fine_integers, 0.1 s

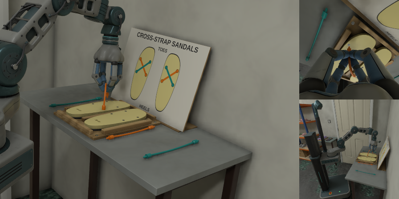R 655 -76 89, -13 -4 -99, -66 -74 12, 5, tips 0 -12 158, 12 0 158, 0 12 157, -12 0 156. Base. Camera -614 -606 490, 92 26 -30, 30 -95 10
65495,-7602,8861,28513,-10896,-1611,510,0,-1170,15779,1180,0,15805,0,1240,15691,-1240,0,15643,0,0,0

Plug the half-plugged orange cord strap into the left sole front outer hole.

65500,-7596,7650,28509,-10886,-1634,0,0,-561,15489,376,0,15409,0,661,15382,-793,0,15430,-2,0,-4
